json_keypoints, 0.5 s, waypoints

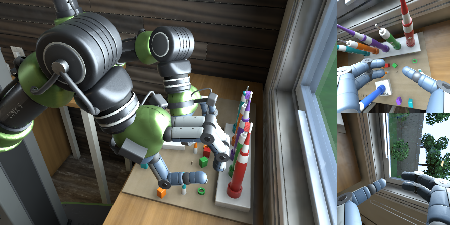R 501 -299 341, 89 -15 -42, 43 -3 90, 29, tips 0 -24 129, 12 23 131, -12 23 131. L 519 -42 197, 53 14 -84, -37 -85 -38, 33, tips 0 25 129, 12 -25 130, -12 -25 131. Base. Camera 446 -545 623, -4 80 -60, 100 5 1
{"right": {"points": [394.2, -281.1, 392.2, 490.8, -298.6, 318.8, 511.8, -300.1, 363.5], "thumb": [0.0, -23.7, 129.4], "index": [11.5, 22.9, 130.8], "middle": [-11.5, 22.9, 130.8]}, "left": {"points": [454.9, -59.1, 297.1, 508.7, -64.8, 186.7, 528.5, -20.0, 206.8], "thumb": [0.0, 25.3, 129.1], "index": [11.5, -24.8, 130.4], "middle": [-11.5, -24.6, 130.8]}, "base": [0.0, 0.0, 0.000]}

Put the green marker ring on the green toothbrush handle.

{"right": {"points": [394.2, -281.2, 392.1, 490.7, -298.8, 318.6, 511.8, -300.3, 363.5], "thumb": [0.0, -23.6, 129.6], "index": [11.5, 22.7, 131.1], "middle": [-11.5, 22.7, 131.1]}, "left": {"points": [491.9, -82.2, 244.5, 515.3, -96.1, 124.6, 511.0, -43.1, 129.5], "thumb": [0.0, 25.6, 129.2], "index": [11.5, -24.7, 130.4], "middle": [-11.5, -24.9, 130.5]}, "base": [0.1, 0.0, 0.000]}
